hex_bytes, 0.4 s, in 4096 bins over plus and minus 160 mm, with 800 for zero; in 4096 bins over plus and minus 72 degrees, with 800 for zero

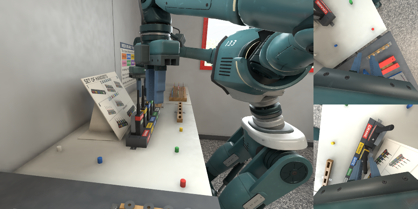R -60 152 752, 0 100 1, -86 0 -51, 22. L -3 86 391, 0 100 -1, 54 0 -84, 25. Base. Camera 346, 0 26 97, 100 -2 0

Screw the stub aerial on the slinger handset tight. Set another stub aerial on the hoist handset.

7C57DF4A7800800800CC0A3930E7828078046B1C6D800800800
